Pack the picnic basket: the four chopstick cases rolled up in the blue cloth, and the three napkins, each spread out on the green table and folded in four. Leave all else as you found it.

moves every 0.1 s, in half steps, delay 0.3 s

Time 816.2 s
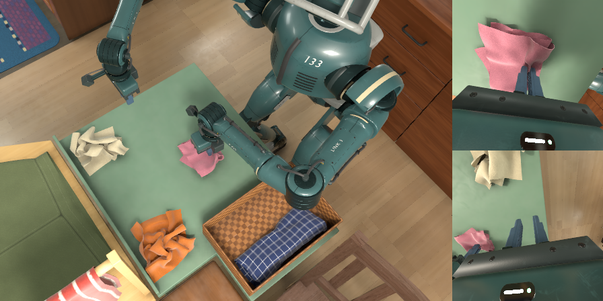C565 R440778421500600501440500580022e461715492 L501802389499600499587501549005e554736338

hold
hold
hold
hold
hold
L501508498
hold
L500510500
hold
hold
hold
hold
hold
L501508498
hold
L501510498
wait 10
L500504497
L500498497
L495486496
L494474495501498498495
L492462494
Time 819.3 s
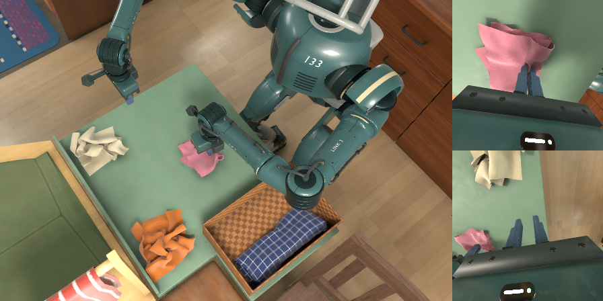C565 R440778421500600501440500580022e461715492 L501802389500600499587501549005e554736338

L492458491
L490458490500498500500
L489458487
L488458486500498500500e502474501
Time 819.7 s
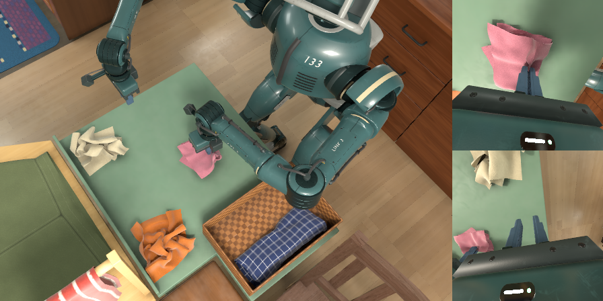C565 R439778421500600501440500580022e461715492 L500797388501600500587499549003e554734338

L489460485500496500500e506472499
L490460483500496500500
L491462481500496500500
L491460478500496500500
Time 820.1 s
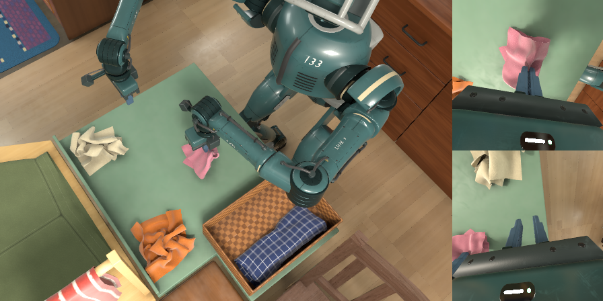C565 R439778421500600501440500580022e461715492 L498788386501600500586499550003e555729338

L492462477500496500500
L493464475500494500500
L493464475500494500500
L493470475498496499500
